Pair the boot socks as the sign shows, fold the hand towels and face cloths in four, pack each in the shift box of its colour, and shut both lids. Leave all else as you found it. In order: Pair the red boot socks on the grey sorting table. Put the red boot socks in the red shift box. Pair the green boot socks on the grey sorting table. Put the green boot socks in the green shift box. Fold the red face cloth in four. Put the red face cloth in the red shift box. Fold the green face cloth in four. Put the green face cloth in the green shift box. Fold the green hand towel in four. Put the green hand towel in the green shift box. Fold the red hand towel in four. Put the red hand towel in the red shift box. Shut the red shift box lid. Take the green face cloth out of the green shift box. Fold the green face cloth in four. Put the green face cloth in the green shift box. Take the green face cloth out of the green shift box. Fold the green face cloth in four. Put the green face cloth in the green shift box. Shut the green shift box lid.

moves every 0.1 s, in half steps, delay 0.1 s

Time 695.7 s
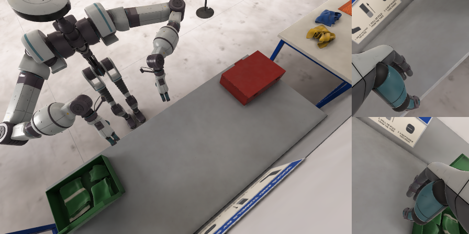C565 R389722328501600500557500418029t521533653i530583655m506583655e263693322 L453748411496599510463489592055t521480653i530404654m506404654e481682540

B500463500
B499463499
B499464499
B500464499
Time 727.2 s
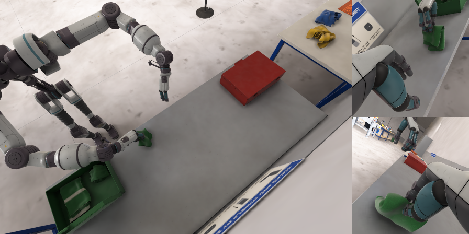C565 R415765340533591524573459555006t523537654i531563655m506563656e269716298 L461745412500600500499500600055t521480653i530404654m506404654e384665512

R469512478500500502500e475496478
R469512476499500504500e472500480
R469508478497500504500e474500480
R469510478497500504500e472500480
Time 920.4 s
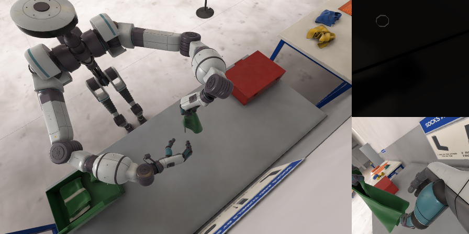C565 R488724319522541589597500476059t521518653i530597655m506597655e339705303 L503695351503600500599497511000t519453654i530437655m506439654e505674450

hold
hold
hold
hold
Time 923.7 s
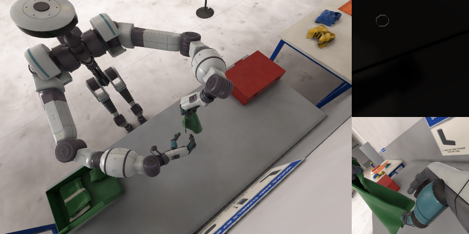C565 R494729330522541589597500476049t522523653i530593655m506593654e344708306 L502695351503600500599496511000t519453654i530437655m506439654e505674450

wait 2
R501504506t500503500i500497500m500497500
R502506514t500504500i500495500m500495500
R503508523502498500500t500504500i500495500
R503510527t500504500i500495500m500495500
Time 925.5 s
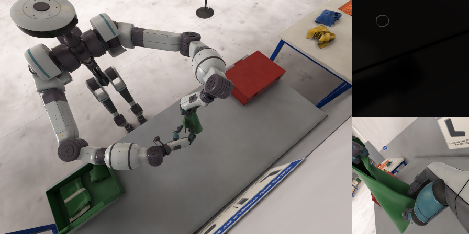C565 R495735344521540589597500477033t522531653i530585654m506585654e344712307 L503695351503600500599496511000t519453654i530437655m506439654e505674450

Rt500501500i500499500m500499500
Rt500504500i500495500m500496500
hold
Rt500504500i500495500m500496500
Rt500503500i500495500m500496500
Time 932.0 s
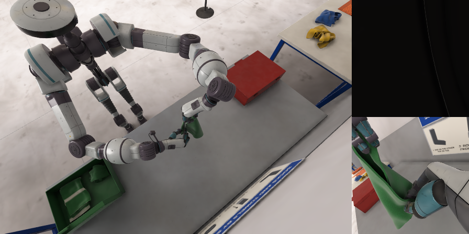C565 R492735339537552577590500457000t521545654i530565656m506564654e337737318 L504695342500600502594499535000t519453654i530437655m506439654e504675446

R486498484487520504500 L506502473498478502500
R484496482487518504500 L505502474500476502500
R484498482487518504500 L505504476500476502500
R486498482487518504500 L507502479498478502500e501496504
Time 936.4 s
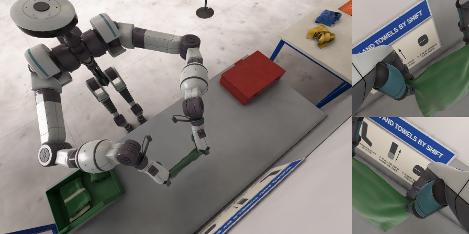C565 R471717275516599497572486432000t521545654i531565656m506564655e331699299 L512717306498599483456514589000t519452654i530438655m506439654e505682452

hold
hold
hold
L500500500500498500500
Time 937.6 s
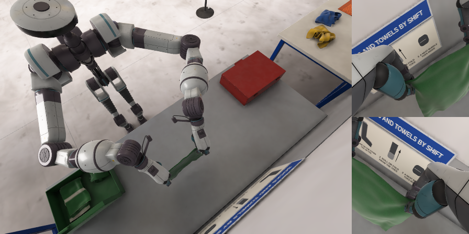C565 R471717275516599497572486432000t521545654i531565656m506564655e331699299 L512717306498599483456514588000t519452654i530438655m506439654e505682452

hold
hold
hold
hold
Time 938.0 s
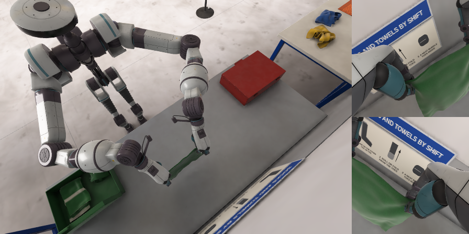C565 R471717275516599497572486432000t521545654i531565656m506564655e331699299 L512717306498599483456514588000t519452654i530438655m506439654e505682452

hold
hold
hold
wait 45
R503504494 L504506497e500494498
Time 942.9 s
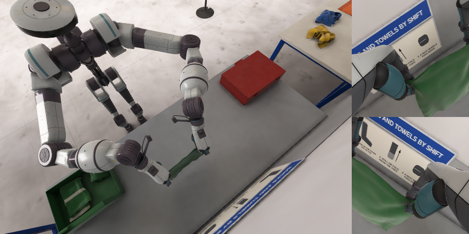C565 R471717275516599497572486432000t521545654i531565656m506564655e331699299 L512717306498599483456514588000t519452654i530438655m506439654e505682452

R506510489498502500500 L509512491
R508518485e504500501 L512518485500498498500
R511524481498504500500e504502501 L514526484498496498500
R511526481 L514530486498496498500
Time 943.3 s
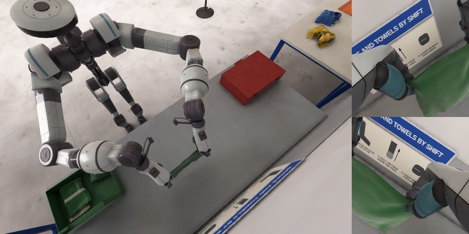C565 R473721272516599495571485431000t521545654i531565656m506564655e332699299 L515722303500599483454515588000t519452654i530438655m506439654e504683450

R508528485496502497500 L514530488498498498500
R506528489496504497500 L509530489498498498500
R501532492496504499500 L507534495499496496500
R501536496496502499500 L502536498497496496500
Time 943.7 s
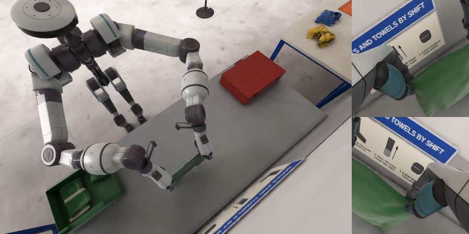C565 R474727270517598493569483430000t521545654i531565656m507564655e333702300 L517728301502598482453516587000t519452654i530438655m506439654e503686448

R498536498496502497500 L500534502
R496536503495500495500 L499536506494500497500
R493534507495500495500 L497534508494500497500e500516518
R488524515497500496500 L490524517494500497500e503510525
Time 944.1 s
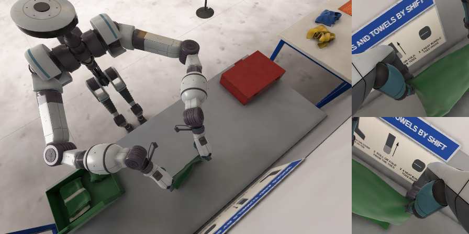C565 R474734270519598490568479430000t521545654i531565656m507564655e330708301 L516735301504598479453520586000t519452654i530438655m506439654e503690451

R483512524496500497500 L483512524494500497500e504506533
R478512529496500497500 L480510530
R478506529496500497500 L480506532496500499500
R476510529498500498500 L478508531496500497500
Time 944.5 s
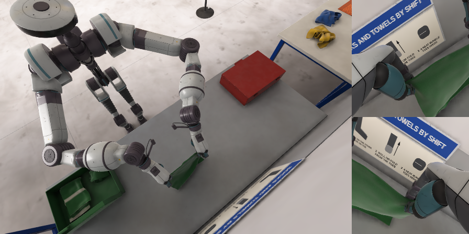C565 R470737276522597487568475430000t521545654i531565656m507564655e325711301 L512737307505597476453524585000t519452654i530438655m506439654e504692458

R478508527498500498500e474508497 L480508530
R478506527 L480504528498500500500
R478506527498500500500 L480506530496500499500
R478506529498500498500 L480506532
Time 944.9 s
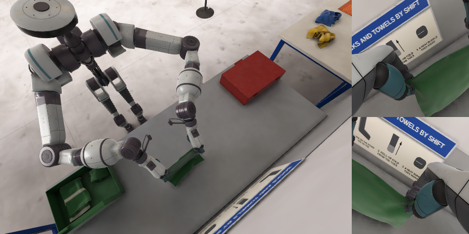C565 R465738282524596486567473431000t521545654i531565656m507564655e320713301 L508739313507596474454527585000t519452654i530438655m506439654e504694465

R478506529498500498500 L480506532498500500500
R478508527498500500500 L480508530498500500500e502500531
R480512528498500500500 L480510528498500498500e502500529
R480512528 L482510528498500498500e500502528
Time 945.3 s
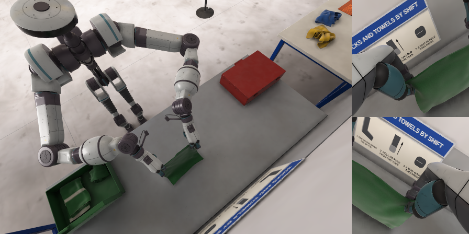C565 R461740288525595484567471431000t521545654i531565656m507564655e315717302 L503741319508596472454529584000t519452654i530438655m506439654e505695471

R480512526498500498500 L480512528498500500500
R480512526 L480512528496500499500
R478518527498498500500 L480516530
R480512528e480506501 L482512528498500500500
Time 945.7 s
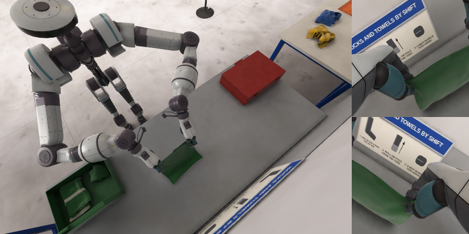C565 R457743294527595483566469432000t521545654i531565656m507564655e310720303 L499744325509595470454531583000t519452654i530438655m506439654e504697477

R480514526498500500500e482506502 L482514526498500500500
R480518526e483512504 L480516526498500500500
R480520526498500500500e483514506 L482518526
R483516524498500498500e483512506 L482518526498500500500
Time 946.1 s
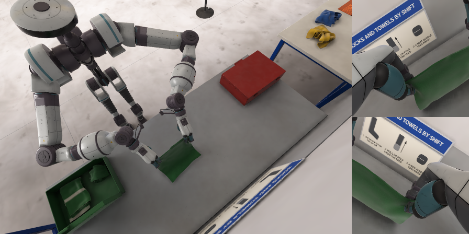C565 R452746299527594481566468432000t521545654i531565656m507564655e307722304 L495747330509595469454532583000t519452654i530438655m506439654e504698482

R482518526 L482518526498500498500
R480522526 L480520526
R481518524498500500500 L483516524498500500500
R481518524 L482518526
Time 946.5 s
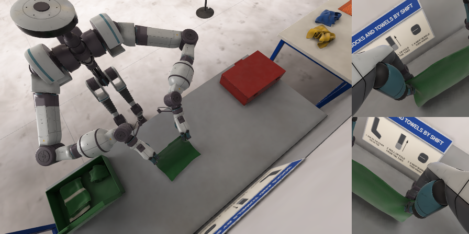C565 R448750305529594481566466433000t521545654i531565656m507564655e303725305 L491750336510594468455533583000t519452654i530438655m506439654e503700487

R482518526 L482520526498500500500
R482516526 L482518526
R480520526500500500500e483508506 L482518526e497498520
R481520524 L482518526
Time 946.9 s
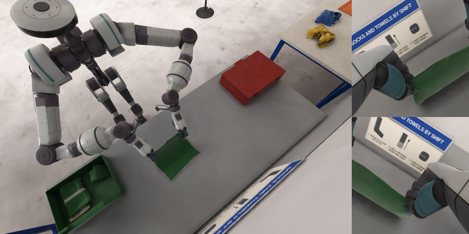C565 R444754310529594480566466433000t521545654i531565656m507564655e300728307 L487755341511594467455534582000t519452654i530438655m506439654e502701492

R481518524 L483518524
R480520526 L480518526
R482518526 L482516526
R483516524 L482518526
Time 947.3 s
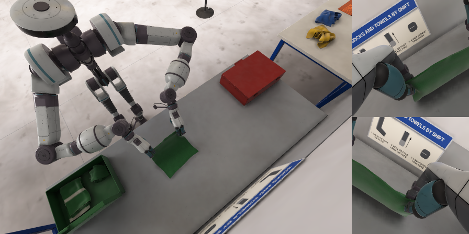C565 R440758316529594480565466433000t521545654i531565656m507564655e297731309 L483758347511594467455534582000t519452654i530438655m506439654e501702496

R483518524 L483518524
R480518526e487506504 L483518524
R480518526 L482518526
R480518526 L480518526
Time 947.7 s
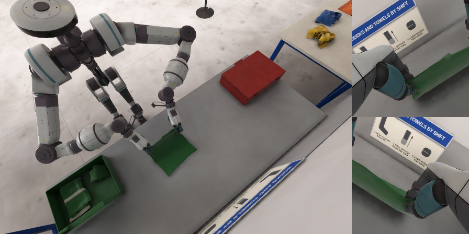C565 R436761321529594480565466433000t521545654i531565656m507564655e294733310 L479762352511594467455534582000t519452654i530438655m506439654e500703500

R482518526 L482518526
R483518524 L482516526
R483518524 L482518526e498496516
R480518526 L481518524
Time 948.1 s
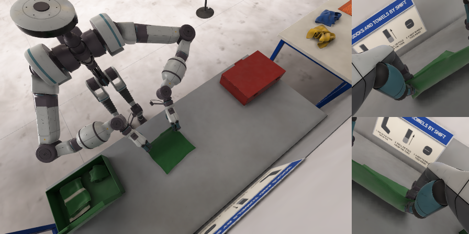C565 R433765326529594481565466433000t521545654i531565656m507564655e291736312 L475766358510594467455534582000t519452654i530438655m506439654e499703504

R481518524e487506506 L481518524
R483516522 L485516522
R485514520 L487514521
R490512515 L490510515
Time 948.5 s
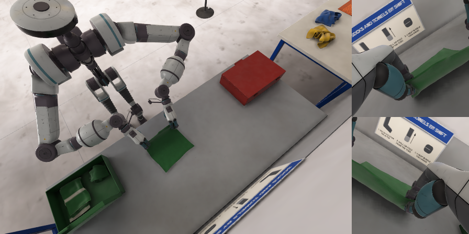C565 R429769331529594481565466432000t521545654i531565656m507564655e288738314 L471769362510594467455534582000t519452654i530438655m506439654e498703507

R493508509 L492506511
hold
hold
hold
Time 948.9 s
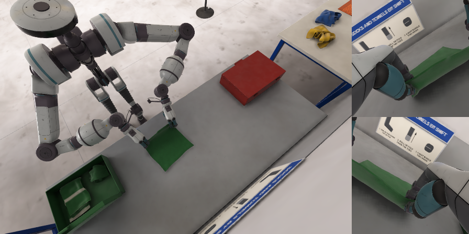C565 R428770332529594481565466432000t521545654i531565656m507564655e288739315 L470770364510594467455534582000t519452654i530438655m506439654e497704508

hold
R504496497502498502500 L503498496502500500500
R509490491503498504500 L505496493504500503500
R514486484505498505500 L510494487507498505500
R517484480507498507500 L512494485509498505500
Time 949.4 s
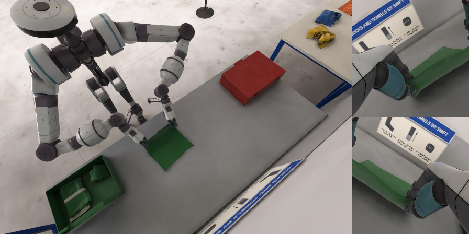C565 R429768331527595482567468433000t521545654i531565656m507564655e290737313 L471770363509595469454532583000t519452654i530438655m506439654e498703506

R519484478507498509500 L512492483509498505500
R519484478507498507500e525476481 L512494483509498505500
R519486476509498507500 L513494481509498505500
R519486476509498507500 L513496481509498505500
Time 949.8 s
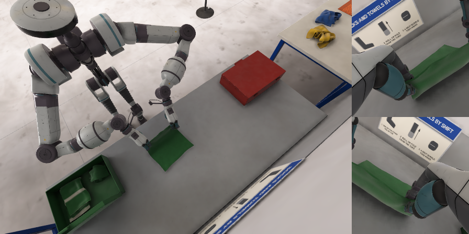C565 R433766327522597487569475432000t521545654i531565656m507564655e294733310 L473769359506597476452524584000t519452654i530438655m506439654e500703501

R521490477509498509500 L515496480509498505500
R522492475509498509500 L515498480511498508500
R522494475509498509500 L515498480511498508500e508492467
R522494475509498509500 L515500482511496506500e508492469
